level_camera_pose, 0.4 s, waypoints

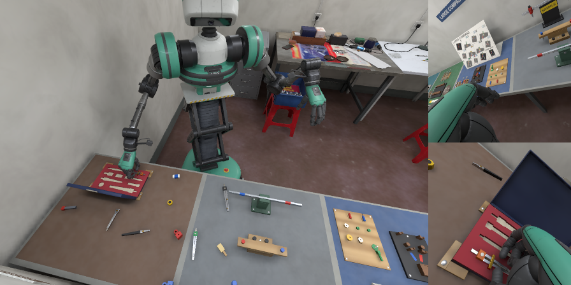R -394 866 549, 2 100 -1, -22 0 -98, 8, tips 18 31 107, 18 63 108, 6 44 74, -10 40 65, -21 39 58. L 442 573 693, 0 100 -1, -31 1 95, 96, tips 15 12 123, 21 -106 124, 4 -106 125, -13 -107 122, -28 -104 102. Base. Camera 1659, 2 74 67, 100 -2 0
R401717387502600499478500402008t500500500i500500500m500500500r500500500l500500500 L611643423500600499469501595096t500500500i500500500m500500500r500500500l500500500 B500500500

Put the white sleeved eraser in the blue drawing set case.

R402711387503600499479500402008i501500500m500500501l500500501
